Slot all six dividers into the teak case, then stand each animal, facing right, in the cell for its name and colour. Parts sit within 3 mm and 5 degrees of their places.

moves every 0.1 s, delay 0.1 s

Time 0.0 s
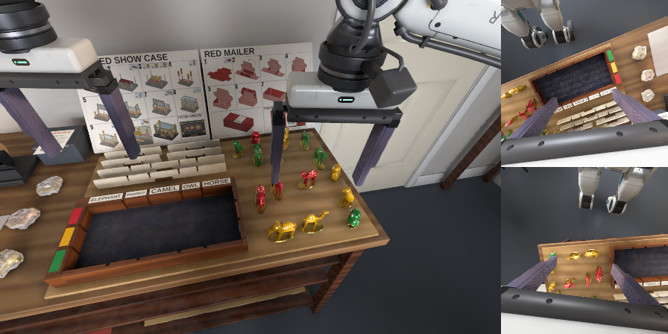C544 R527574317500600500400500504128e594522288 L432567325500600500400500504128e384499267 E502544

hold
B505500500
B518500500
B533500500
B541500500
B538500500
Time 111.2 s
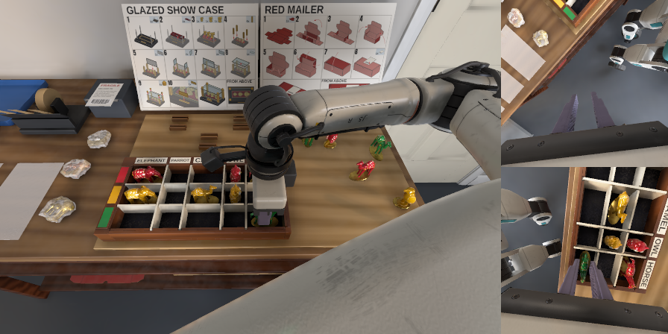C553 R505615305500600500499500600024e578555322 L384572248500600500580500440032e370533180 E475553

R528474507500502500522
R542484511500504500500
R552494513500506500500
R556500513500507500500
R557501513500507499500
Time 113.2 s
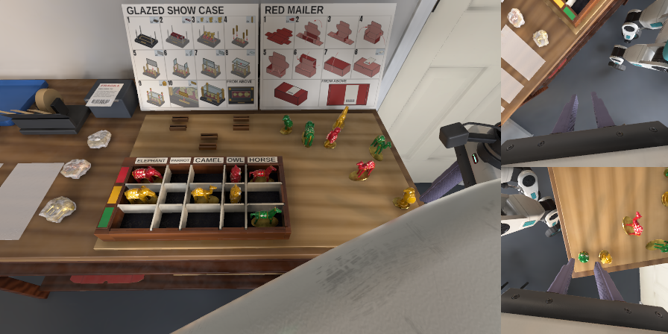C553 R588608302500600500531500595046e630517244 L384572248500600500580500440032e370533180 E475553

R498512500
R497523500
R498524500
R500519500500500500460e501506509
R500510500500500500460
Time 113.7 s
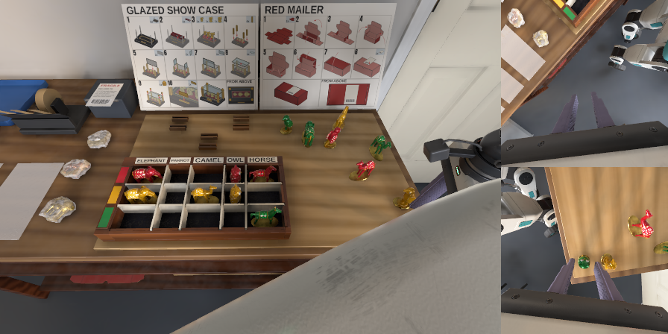C553 R587617302500600500531500595046e631517249 L384572248500600500580500440032e370533180 E475553

R500502500501500500460
hold
R500500500500500500460
hold
R500498500
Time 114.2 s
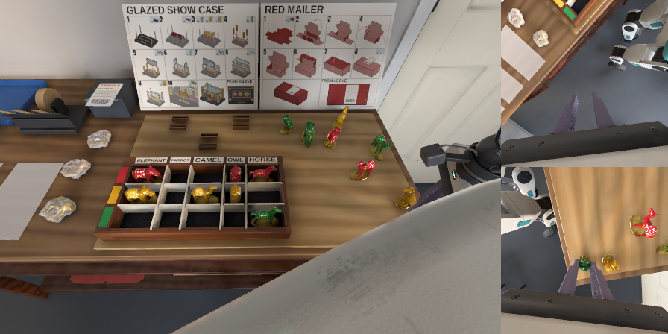C553 R587618302500600500531500595025e631518250 L384572248500600500580500440032e370533180 E475553

R500487500
R499473500
R497458502
R492450504500497500500e500503491
R478463510499485500500
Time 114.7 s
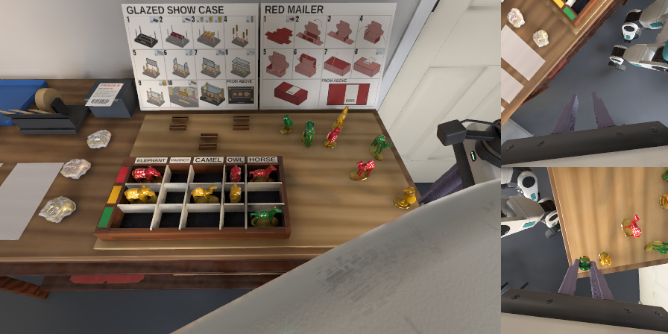C553 R586604302500600501531499595024e630517245 L384572248500600500580500440032e370533180 E475553

R466482516499473500500
R464495518499466500500
R467499515500464500500
R469500512501463500500
R469500511500463500500
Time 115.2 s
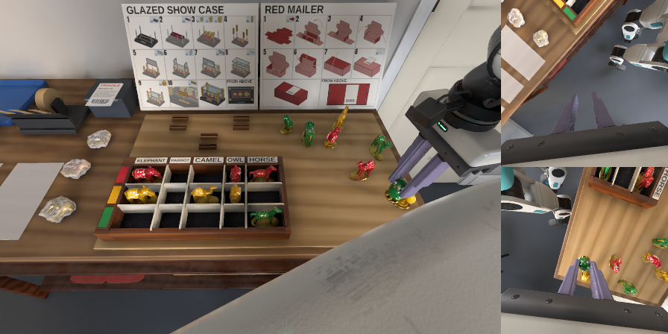C553 R569597310501600500476500597024e631524264 L384572248500600500580500440032e370533180 E475553

R469500510500464501500
R468500508500464501500
R468500504500464500500
R468500502500464500500
R467500500500464500500
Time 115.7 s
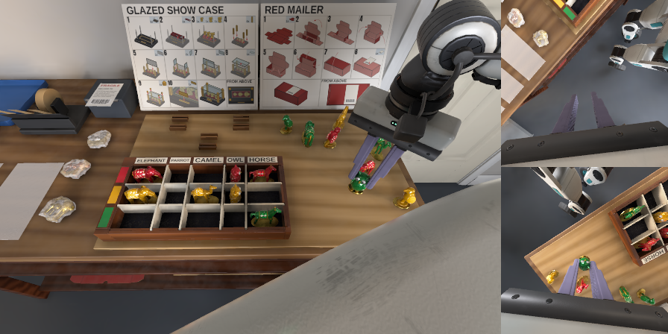C553 R552597314500600500419500559024e623533287 L384572248500600500580500440032e370533180 E475553

R467500498500464501500
R468500497500464501500e474513530
R468500495500464500500e472509530
R468500494501464500500
R468500494501464500500
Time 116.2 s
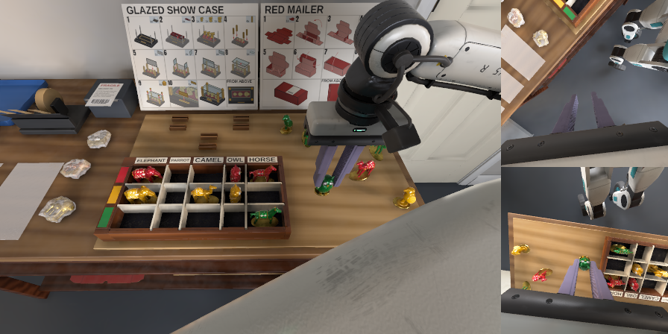C553 R534597312500600500400500493024e609541305 L384572248500600500580500440032e370533180 E475553

R468500494500464501500
R468500495499464501500
R468500495500464500500
R467500494501464500500e464498519
R467500494500464500500e465493517
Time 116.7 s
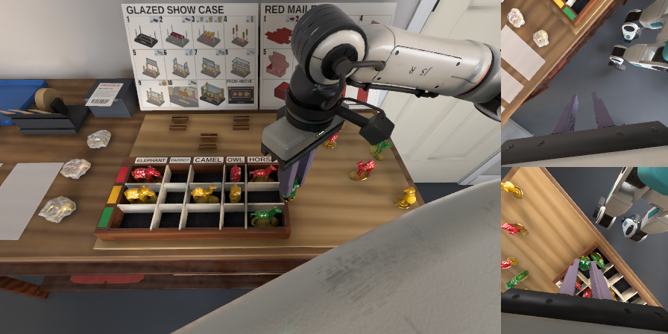C553 R516597309500600500428500431024e591547318 L384572248500600500580500440032e370533180 E475553

R468499494500463501500e467494513
R468499494500463501500e466490511
R466501494500465501500e466491510
R462509493500472500500
R462517493500480500500
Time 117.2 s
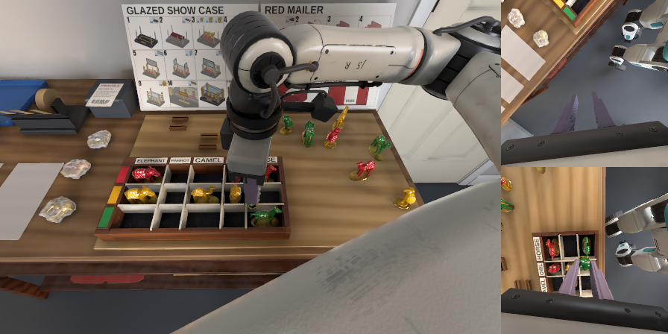C553 R498598306500600500487500401024e571543326 L384572249500600500580500440032e370533180 E475553

R476522496500489501500
R492521499
R500513500
hold
hold
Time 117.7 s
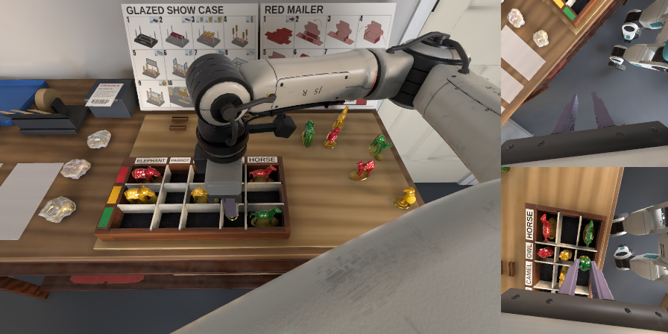C553 R489607305500600500501500400024e561547327 L384572248500600500580500440032e370533180 E475553

hold
R501508499500499500500
R502516498500498500500
R501519498500498500500
R500518499
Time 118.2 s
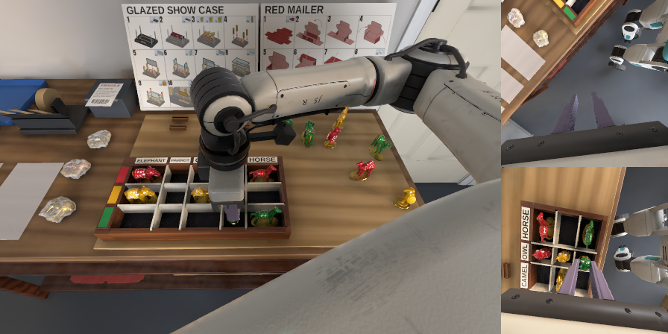C553 R490611304500600500503500400024e562549326 L384572248500600500580500440032e370533180 E475553

R500514500500499500500
R500509500500499500510
R500505500
hold
R500501500
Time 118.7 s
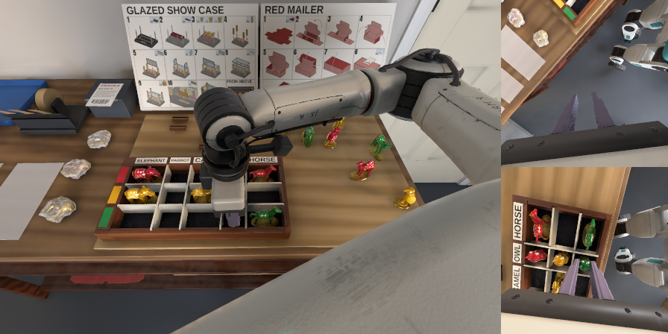C553 R490617304500600500504500400024e562552326 L384572249500600500580500440032e370533180 E475553

hold
hold
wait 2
R500489500
R503478501500501500500
R515474508500503500500
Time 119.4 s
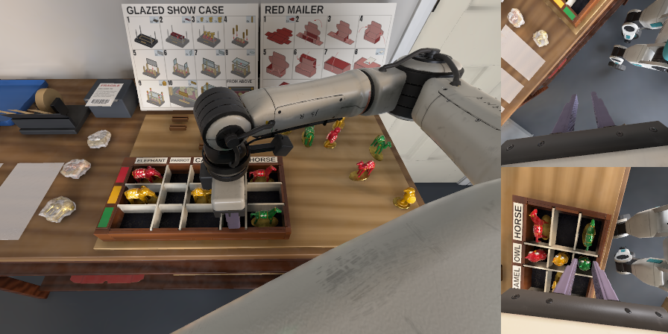C553 R490615304500600500504500400034e562551326 L384572248500600500580500440032e370533180 E475553

R528476517500505500503
R540486524500512500500
R548496528500520499500
R551500529500525499500
R551500529500526500500
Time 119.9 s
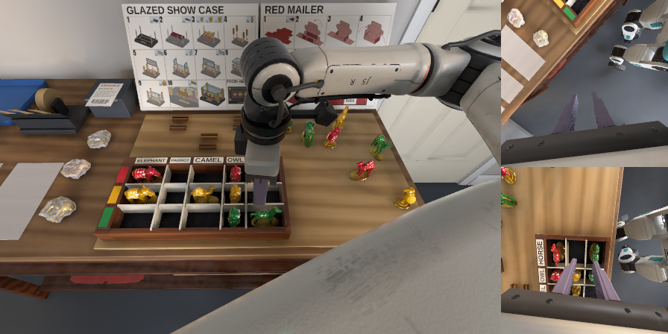C553 R507606314500600500485500401037e581545323 L384572248500600500580500440032e370533180 E475553

R551500529500525500500
R551500529500525499500
R550500530500526499500
R550500530500526499500
R551500530500525500500
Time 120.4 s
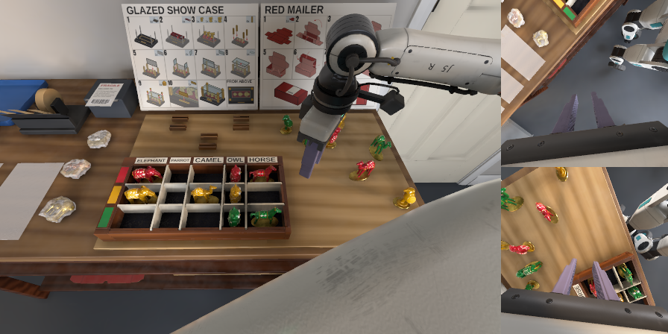C553 R535606330500600500440500420037e607541308 L384572248500600500580500440032e370533180 E475553

R551500529500525500500
R551500529501526499500
R550500530501526499500
R550500530500525499500
R550500529500524500500
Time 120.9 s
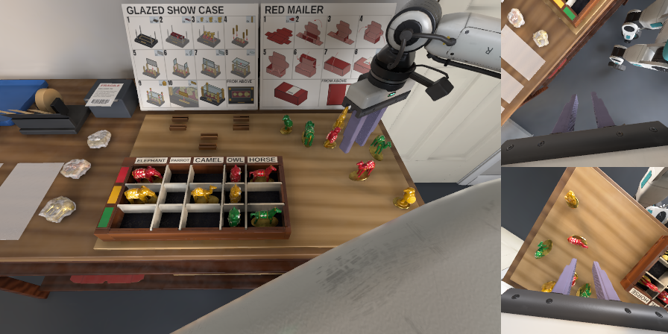C553 R563606346500600500409500458037e618537295 L384572248500600500580500440032e370533180 E475553

R548501527501521500500
R543502525501515499500
R531505518501508499500
R517508511
R508506505500501499500
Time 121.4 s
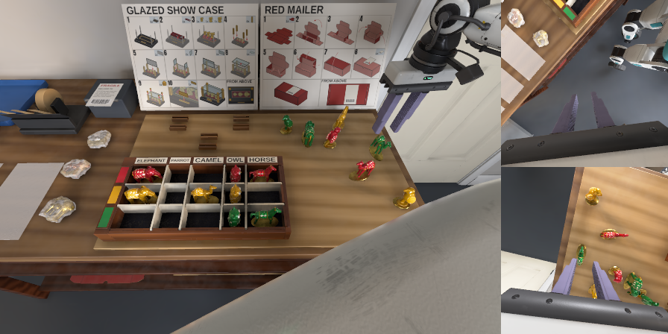C553 R586607359499600500401499490037e620536292 L384572248500600500580500440032e370533180 E475553

R502502501500500499500
hold
hold
R499512500
R498524499
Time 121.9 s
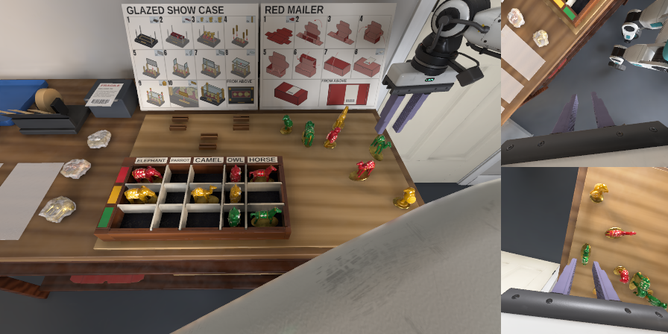C553 R589608361500600500400500490037e620537293 L384572248500600500580500440032e370533180 E475553

R498525499
R499519500500500500462
R500510500
hold
hold
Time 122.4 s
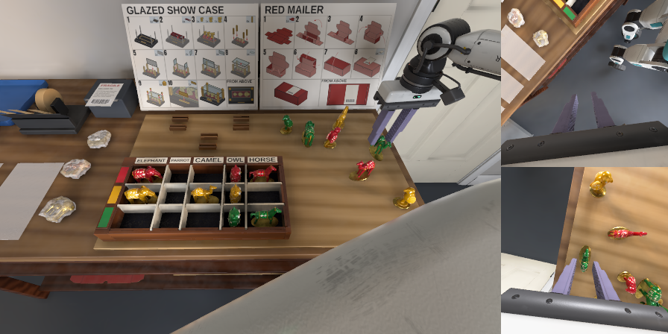C553 R588619360500600500400500491037e619538294 L384572248500600500580500440032e370533180 E475553

hold
R500500500
R500498500
R500488500
R500475500
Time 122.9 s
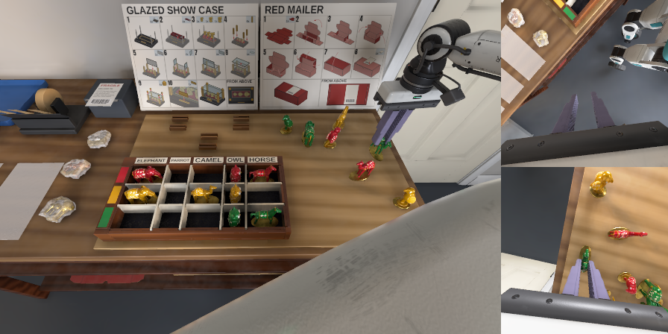C553 R588618360500600500400500490016e619538293 L384572248500600500580500440032e370533180 E475553

R498460499
R493451497
R475461488500495500500
R457479479500490500500
R447492475499484500500e494499510
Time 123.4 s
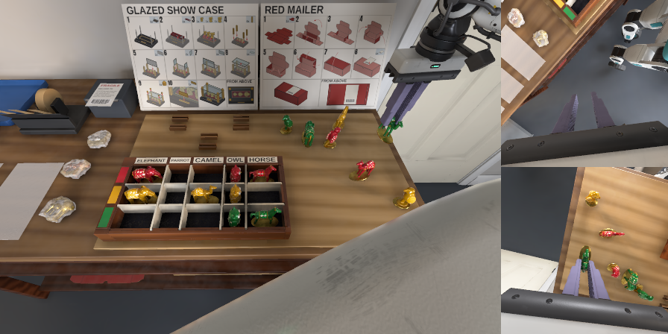C553 R583599358500600501401500488016e620536293 L384572248500600500580500440032e370533180 E475553

R445498474499480501500e490500514 Le500502501
R444501474499478501500e487502518
R444501474499477500500
R444500473499477500500
R444500473500477501500
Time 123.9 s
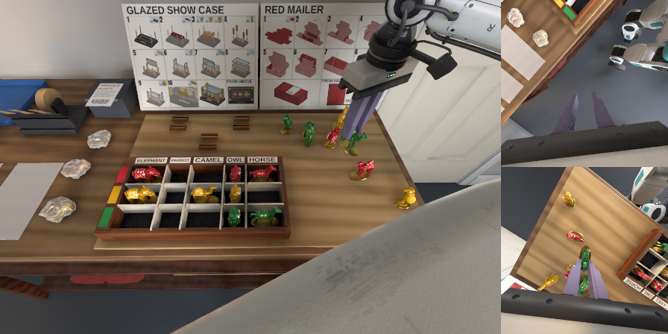C553 R553597344501600500412501452016e614537301 L384572248500600500580500440032e370533181 E475553

R445500473500477501500
R445500474499478501500
R444500474499478501500
R444500474500477500500
R445500474500477500500e449502525
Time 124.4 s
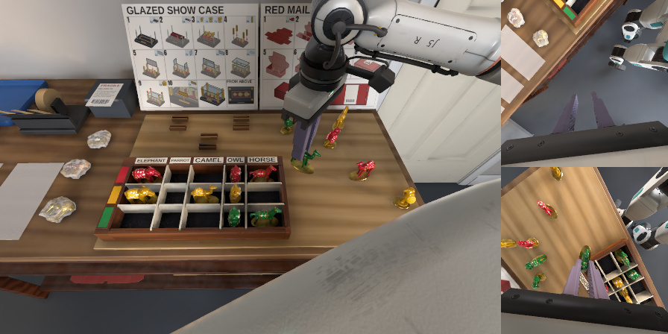C553 R523597330500600500440500420016e595541316 L384572248500600500580500440032e370533181 E475553

R445500473499478501500
R445500473500478501500
R444500474500478501500
R444500474500479501500
R446502474500481501500
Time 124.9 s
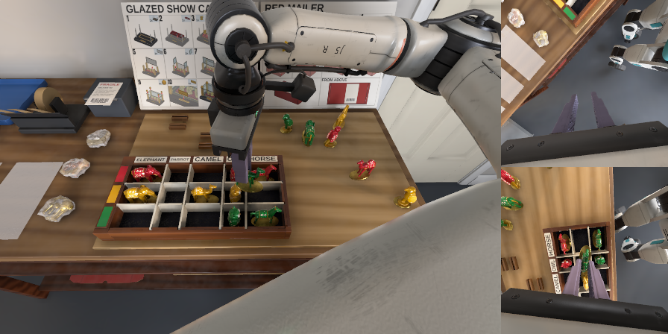C553 R492596315501600500479500402016e565541327 L384571249500600500580500440032e370533181 E475553

R453510477500487501500
R462519482500493501500
R478522489
R493520497
R500512500500500501500
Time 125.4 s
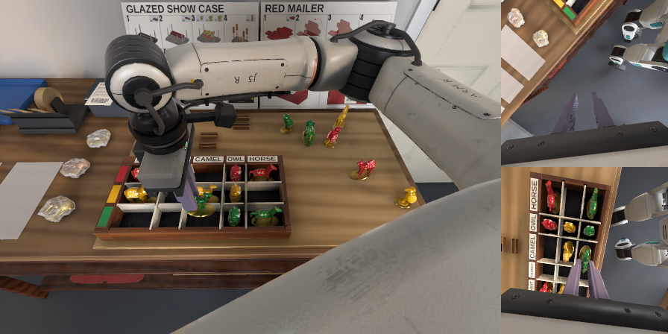C553 R470603305501600500501500400016e541544326 L384572248500600500580500440032e370533181 E475553

hold
hold
R500508501
R499516501
R499519500
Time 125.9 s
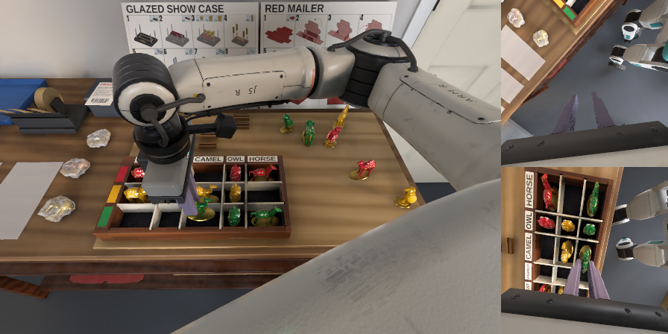C553 R469607305500600500501500400016e541547326 L384571249500600500580500440032e370533181 E475553

R500518499
R500514500
R500510500500500500510
R500505500500500500509
R500501500
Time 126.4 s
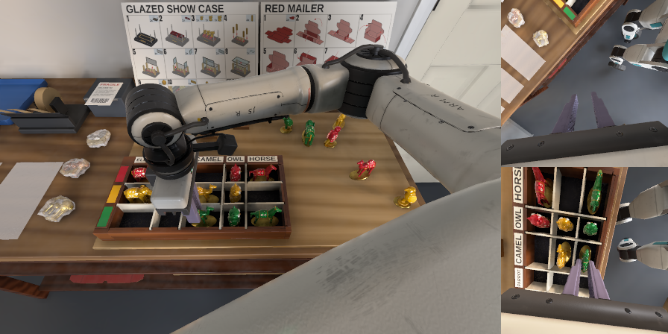C553 R469616305500600500501500400016e541551325 L384571248500600500580500440032e370533181 E475553

hold
hold
hold
hold
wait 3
R500489500
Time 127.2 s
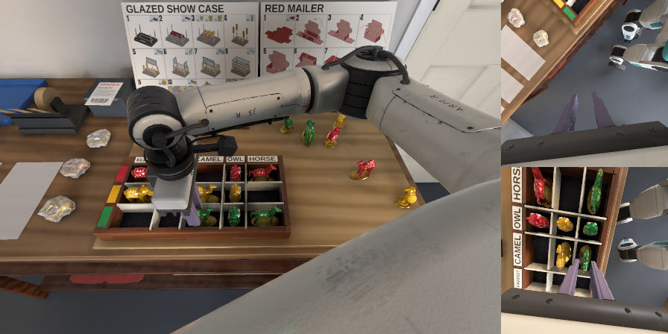C553 R469616305500600500501500400025e541551325 L384571248500600500580500440032e370533181 E475553

R502477502
R513474511500503500500
R526477521500507500511
R537486530500516500500
R543496536500525500500
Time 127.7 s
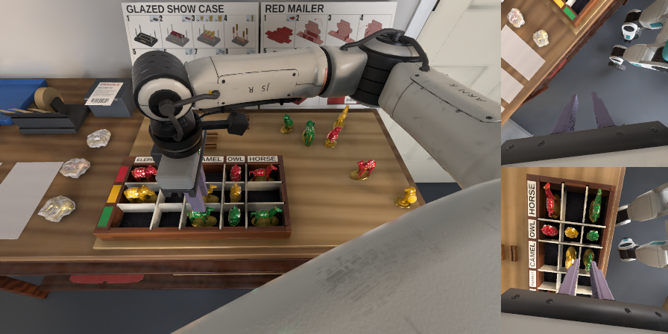C553 R475606309500600500496500400025e548546327 L384572249500600500580500440032e370533181 E475553

R545500538499530499500
R546500538499532499500
R545500538500533500500
R545501537500533500500
R546500538500533499500
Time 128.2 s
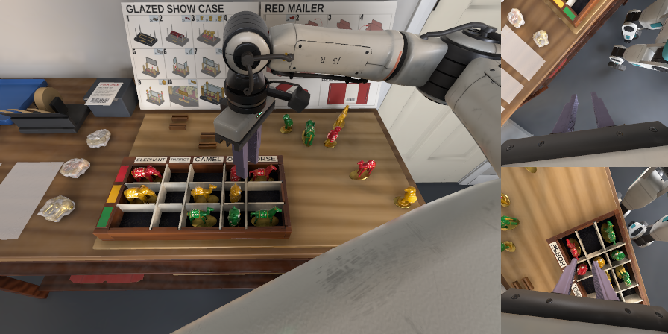C553 R499605329499600500444499417036e575544325 L384571248500600500580500440032e370533181 E475553

R546500538500533499500
R545500538501533499500
R545500538501533499500
R545500537500533500500
R546500537500533500500
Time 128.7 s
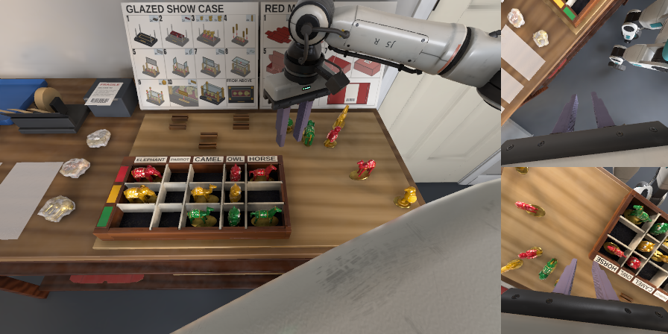C553 R525605350500600500405500467036e592543318 L384571248500600500580500440032e370533181 E475553

R546500538501533499500
R545500538501533499500
R545500538500532500500e505494497
R545500538500531500500
R542501535501525499500
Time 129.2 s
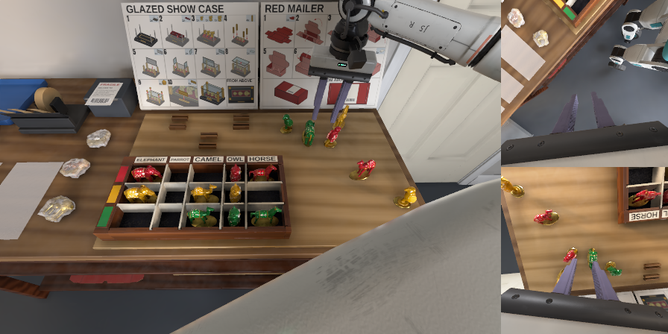C553 R550605371500600499405500530036e599542314 L384572248500600500580500440032e370533181 E475553

R537503531501518499500
R527505523501509499500
R515508514501503500500
R506506506
hold
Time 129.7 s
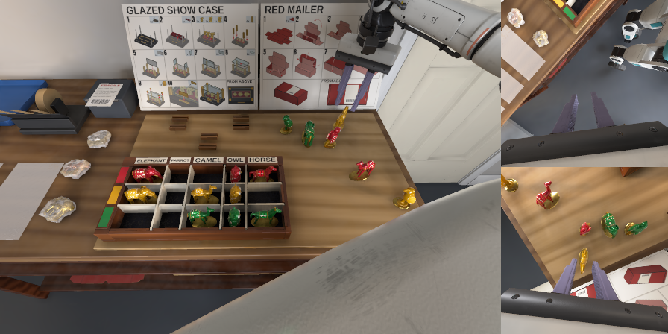C553 R567608385499600499417500556036e596542316 L384572248500600500580500440032e370533181 E475553

hold
hold
R499508499
R499516499500501499500
R499520499
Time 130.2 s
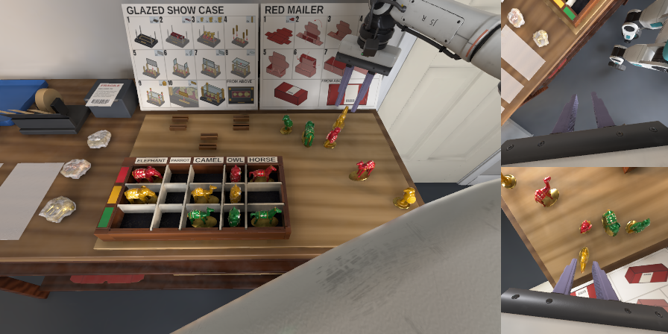C553 R568609385500600500417500556036e596542316 L384572248500600500580500440032e370533181 E475553

R500521500
R500518500
R500512500500500500464
R499506500
hold
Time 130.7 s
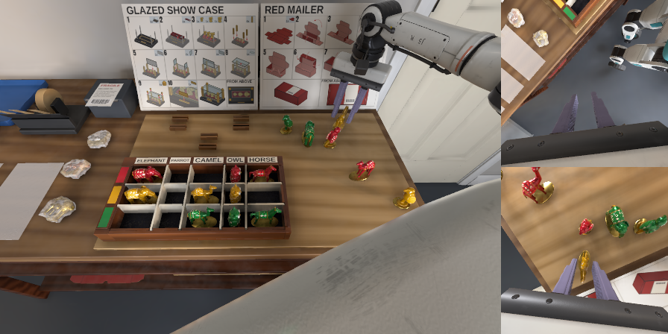C553 R568619385501600500418501557036e595546316 L384572248500600500580500440032e370533181 E475553

hold
hold
hold
R500498500
R500488500
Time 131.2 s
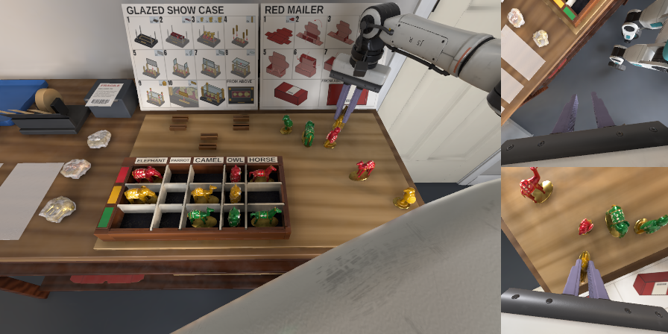C553 R567620385501600500418501557015e595546316 L384572248500600500580500440032e370533181 E475553

R500475500
R499459499
R496451495500501500500
R482461480500506500500
R468479465499512500500
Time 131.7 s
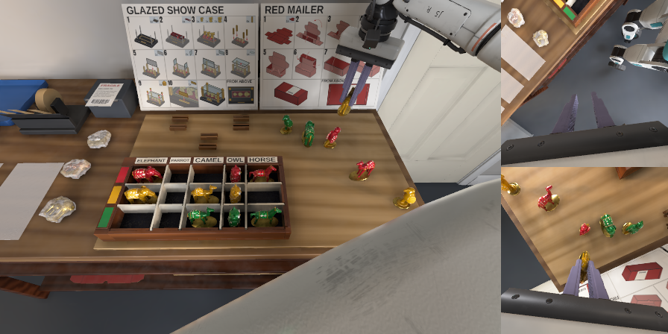C553 R566601383500600501419500559015e597541315 L384572248500600500580500440032e370533181 E475553

R461492457499517500500
R458499455499520501500
R458501454499521501500
R457501454499521501500
R457501454499521501500e493500505
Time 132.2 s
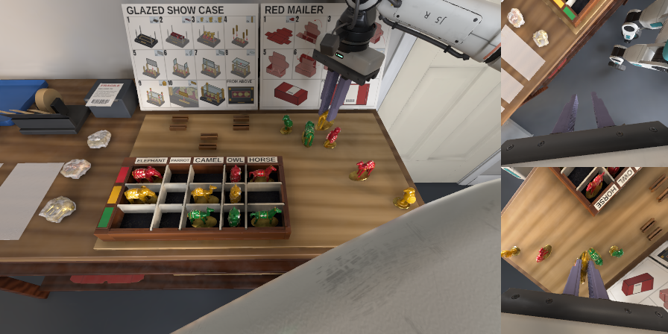C553 R544597360501600501443500582015e602540312 L384572248500600500580500440032e370533181 E475553

R457502454499521501500
R457501454499521501500
R457501454499521501500
R458501455499521501500
R459502455499520500500
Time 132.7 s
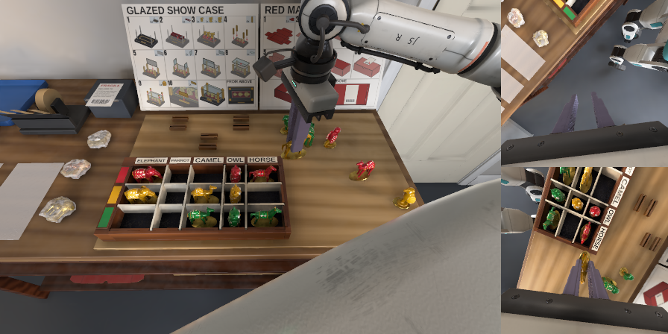C553 R521598335500600501479499598015e594542317 L384572248500600500580500440032e370533181 E475553

R463510460499515500500
R470518467499509501500
R483522481499505501500
R494521494
R500513500
